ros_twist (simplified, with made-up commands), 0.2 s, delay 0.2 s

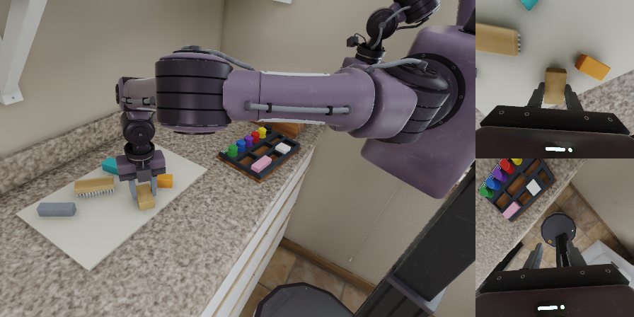R 268 -78 291, 0 0 -100, -39 -92 0, 48. L 489 456 39, 0 0 -100, -27 -96 0, 39. Base. Camera -37 670 577, 56 -59 -59, -65 -75 13

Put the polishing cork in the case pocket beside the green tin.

right_twist: {linear: {x: 0.000, y: 0.000, z: 0.000}, angular: {x: 0.00, y: 0.00, z: 0.00}}
right_gripper: {position: 0.048}
left_twist: {linear: {x: 0.000, y: -0.018, z: 0.121}, angular: {x: 0.00, y: 0.00, z: -0.04}}
left_gripper: {position: 0.029}
cmd_vel: {linear: {x: 0.000, y: 0.000}, angular: {z: 0.00}}
